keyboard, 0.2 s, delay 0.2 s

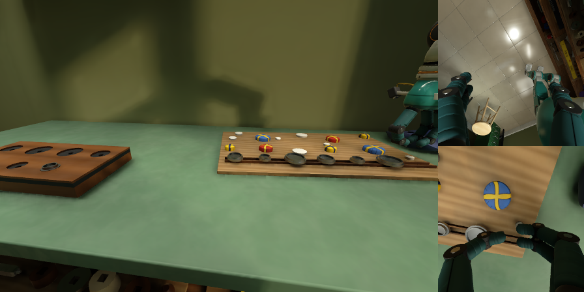R 452 153 400, 0 100 0, 98 0 20, 16, tips 0 -17 129, 12 16 131, -12 16 131. L -436 -114 -234, 0 100 -1, 69 1 73, 126, tips 0 75 145, 12 -74 147, -12 -74 147. Base. Head -40 21. Camera 198, 0 36 93, 100 0 0

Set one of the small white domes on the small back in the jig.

R> d1
